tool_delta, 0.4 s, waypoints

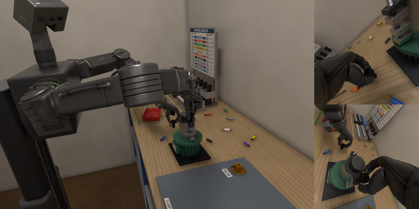R 107 380 803, -1 100 -2, 45 2 89, 36, tips 13 15 104, 19 63 105, 5 63 105, -8 35 50, -19 35 45. L 39 511 1015, 0 100 -1, -94 0 -33, 20, tips 13 -24 104, 20 -57 106, 6 -56 104, -9 -36 47, -18 -35 43. Base. Camera 604, -3 37 93, 100 9 0

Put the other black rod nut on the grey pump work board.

R500502499499502615481t500512500i500490500m500488500r500499506l501498505 L496500554501501502485t501484495i499510498m499508497r500501500l501501501 B500500500
